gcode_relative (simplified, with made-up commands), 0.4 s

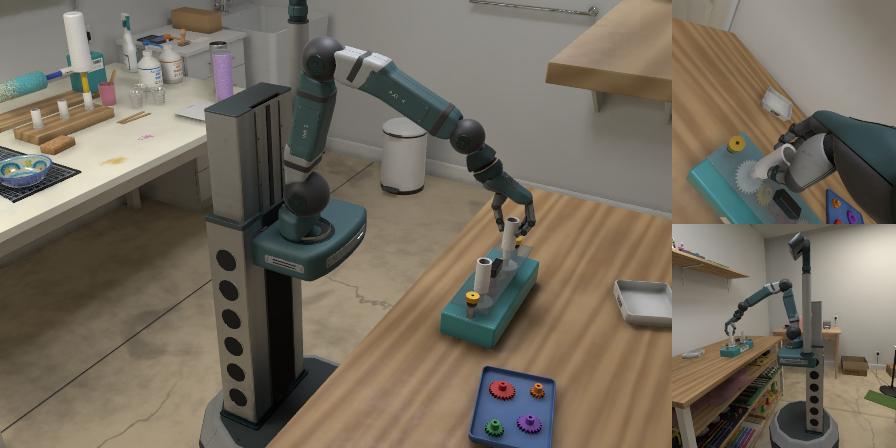R 547 73 167, 0 0 -100, 99 12 0, 20, tips 15 30 124, 24 66 125, 4 65 125. Base. Camera 862 -1313 925, -42 77 -48, 88 48 0

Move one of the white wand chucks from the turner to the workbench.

G91 G1 X0.5 Y0.0 Z17.4 A0.0 B0.0 C0.0 S5.1
